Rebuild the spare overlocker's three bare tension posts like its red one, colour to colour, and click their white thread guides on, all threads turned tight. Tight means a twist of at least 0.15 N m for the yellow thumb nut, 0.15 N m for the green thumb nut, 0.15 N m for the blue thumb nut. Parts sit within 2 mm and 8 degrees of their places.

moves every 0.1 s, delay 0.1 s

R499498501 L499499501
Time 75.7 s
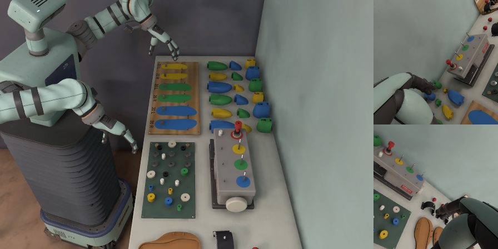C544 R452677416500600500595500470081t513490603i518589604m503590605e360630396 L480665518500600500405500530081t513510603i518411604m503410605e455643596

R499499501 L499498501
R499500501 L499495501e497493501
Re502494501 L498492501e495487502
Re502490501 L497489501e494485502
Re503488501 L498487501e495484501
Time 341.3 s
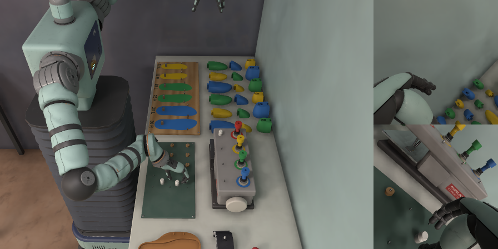C544 R492746436500600499598500481032t512517605i520561606m505562605e430677382 L521630539500600500400500502081t513510603i518411604m503410605e464600605

R499510501t500505500i500494500m500495500
R499502500t500504500i500494500m500495500
R499499500t500504500i500494500m500495500
Rt500504500i500494500m500495500
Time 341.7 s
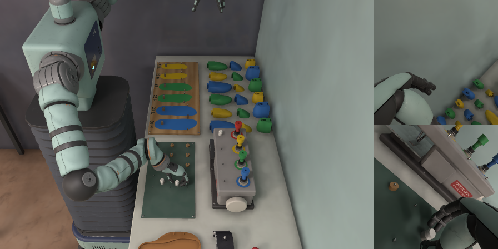C544 R492750436500600500598500481019t512523605i520554606m505556605e430679383 L521630539500600500400500502081t513510603i518411604m503410605e464600605

Rt500504500i500494500m500495500
Rt500505500i500494500m500495500
Rt500505500i500493500m500494500
R499496501t501500500i500499500m500494500
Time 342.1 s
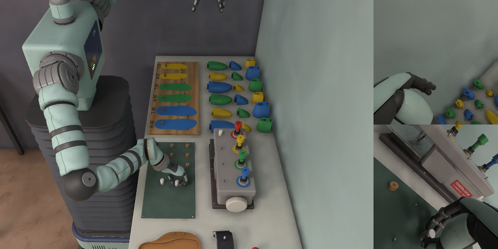C544 R492750436500600500598500481010t512526605i521548606m505550606e430679383 L521630539500600500400500502081t513510603i518411604m503410605e464600605

R499486501i499499499m500494500
R501475501500501500500t501504499i499495498m500499499
R512465506500505500500t501510498i499493498m500499499e514491500
R524458513500510500500t501513497m500500498e526496509
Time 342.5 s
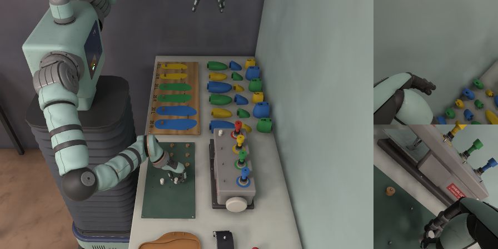C544 R493743436500600500598500479008t512524605i520544606m505545605e432676382 L521630539500600500400500502081t513510603i518411604m503410605e464600605

R533459518500515500500m500499499e534504519
R538463521500517500500t502508498i499497499e539508528
R541467522500518500500e542509535
R542471522499519500500e543507540
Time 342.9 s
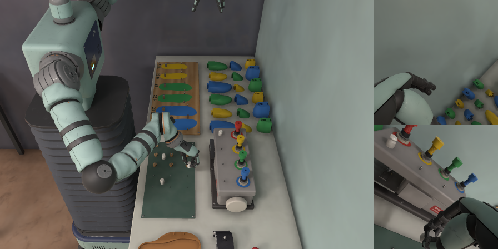C544 R509726444500600500591500458006t511527605i521544606m505546605e449678394 L521630539500600500400500502081t513510603i518411604m503410605e464600605

R544478523499519500500t502508498e543504545
R545484524499518499500t502509498
R537492520500515499500i498496499
R526498514500512499500t503510497i498495498m500497499
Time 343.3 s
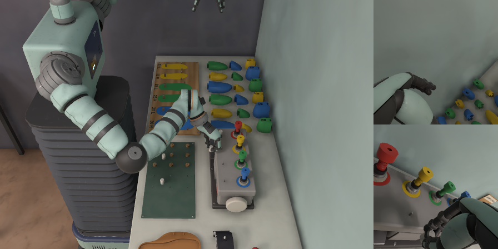C544 R529718454499600500575501434006t511527605i521544606m505546605e466679413 L521630539500600500400500502081t513510603i518411604m503410605e464600605

R512500506
R502499501499502499500
hold
hold
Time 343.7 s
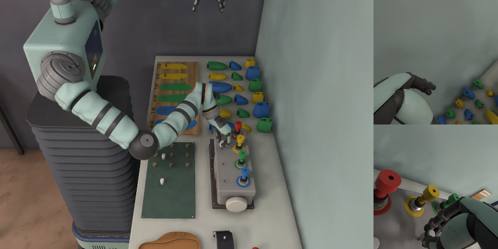C544 R534718457499600499569500428006t512527605i521545606m505546605e468679418 L521630539500600500400500502081t513510603i518411604m503410605e464600605

hold
hold
R500502499
R501504498
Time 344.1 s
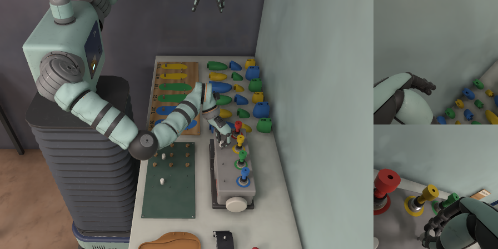C544 R534719457500600499569500428006t512527605i521545606m505546605e468679418 L521630539500600500400500502081t513510603i518411604m503410605e464600605

R500503499
R499503500
R498504500
R498504499
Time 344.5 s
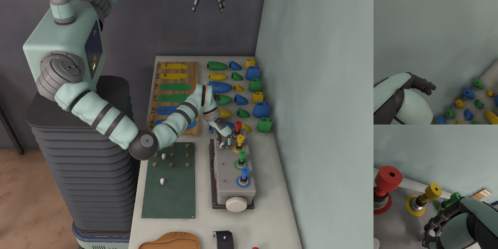C544 R535721457499600499569500428006t512527605i521545606m505546605e468679418 L521630539500600500400500502081t513510603i518411604m503410605e464600605

R499502499
R499500500
R499499500
hold
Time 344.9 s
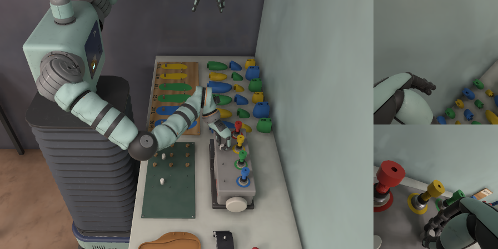C544 R535722457500600499569500428006t512527605i521545606m505546605e468680418 L521630539500600500400500502081t513510603i518411604m503410605e464600605

hold
Rt501505499i499497499m500498499
Rt499500500i500499500m500499500
Rt500499500i500501500m500501500
Rt500498500i500502500m500502500
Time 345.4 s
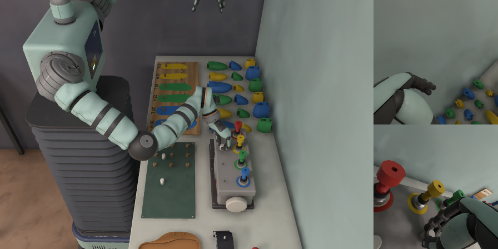C544 R535722457500600499569500428008t512526605i521546607m505547606e468680418 L521630539500600500400500502081t513510603i518411604m503410605e464600605

Rt500498500i499502500m500503500
Rt501498500i500505500m500504500
Rt501495500i500513499m500507500
Rt501496499i501515498
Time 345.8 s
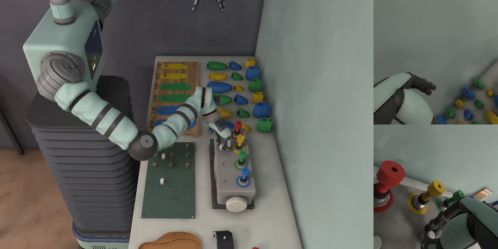C544 R535722457500600499569500428014t512523605i520549607m505551605e468680418 L521630539500600500400500502081t513510603i518411604m503410605e464600605

Rt500498499i500513498
Rt500502500i500503499
R499497500t500503500i499497500
R499495501
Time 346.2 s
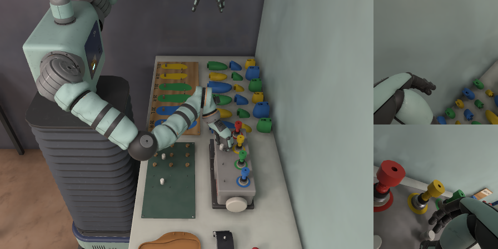C544 R535722457500600499569500428022t513522605i520558605m506555605e468680418 L521630539500600500400500502081t513510603i518411604m503410605e464600605

R499492501
R499489500i500499500
R500490498
R503494495
